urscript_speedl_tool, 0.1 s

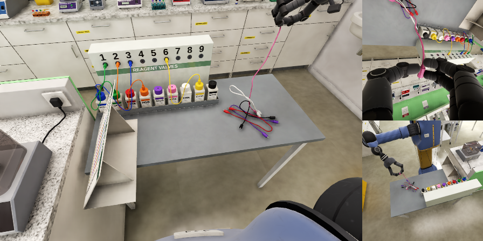R 350 250 669, -48 80 36, -86 -35 -36, 5, tips 0 -16 158, 15 10 160, -15 12 161. Base. Camera 1507, 0 77 64, 100 1 0

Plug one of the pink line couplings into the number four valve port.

speedl(in_tool([-0.051, 0.089, -0.065, -0.02, -0.14, 0.02]), a=5)
rq_move(255)
set_thumb([0.000, 0.000, 0.000])
set_index([0.000, 0.000, 0.000])
set_middle([0.000, 0.000, 0.000])
set_base([0.000, 0.000, 0.00])
